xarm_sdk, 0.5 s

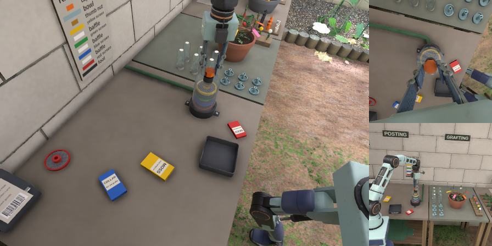R 530 -326 207, 0 0 -100, -93 -37 0, 36. Base. Camera 468 301 666, 13 -62 -78, -95 -30 8
arm.set_servo_cartesian([530.3, -325.7, 206.7, 179.8, -0.1, -68.3])
arm.set_gripper_position(224)
base.move(0.0, 0.0, 0.0)

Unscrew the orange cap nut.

arm.set_servo_cartesian([530.3, -325.7, 207.7, 180.3, 0.1, -4.9])
arm.set_gripper_position(165)
base.move(0.0, 0.1, 0.0)
